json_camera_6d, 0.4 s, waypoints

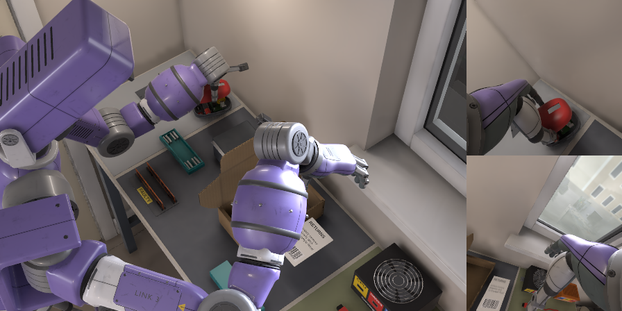R 178 52 1248, 4 59 80, 93 -31 18, 96, tips 15 -12 123, 21 106 124, 4 106 125, -13 107 122. L -62 -183 1802, 4 59 81, 31 76 -57, 37, tips 15 -12 124, 14 -81 125, 6 -45 63, -10 -43 55. Base. Camera 2200, -4 -59 -80
{"right": {"position": [0.178, 0.052, 1.248], "rotation": [-0.353, -0.744, 0.568, 0.935, -0.307, 0.180], "gripper": 0.096, "thumb": [0.015, -0.012, 0.123], "index": [0.021, 0.106, 0.124], "middle": [0.004, 0.106, 0.125], "ring": [-0.013, 0.107, 0.122]}, "left": {"position": [-0.062, -0.183, 1.802], "rotation": [0.950, -0.271, 0.152, 0.309, 0.759, -0.573], "gripper": 0.037, "thumb": [0.015, -0.012, 0.124], "index": [0.014, -0.081, 0.125], "middle": [0.006, -0.045, 0.063], "ring": [-0.010, -0.043, 0.055]}, "base": [0.000, 0.000, 0.000]}

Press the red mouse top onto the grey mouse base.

{"right": {"position": [0.178, 0.052, 1.249], "rotation": [-0.353, -0.744, 0.568, 0.935, -0.305, 0.181], "gripper": 0.096, "thumb": [0.015, -0.012, 0.123], "index": [0.021, 0.106, 0.124], "middle": [0.004, 0.106, 0.125], "ring": [-0.013, 0.107, 0.122]}, "left": {"position": [-0.061, -0.163, 1.827], "rotation": [0.952, -0.269, 0.149, 0.305, 0.759, -0.575], "gripper": 0.021, "thumb": [0.017, -0.039, 0.119], "index": [0.018, -0.055, 0.121], "middle": [0.006, -0.044, 0.064], "ring": [-0.010, -0.042, 0.056]}, "base": [0.000, 0.000, 0.000]}
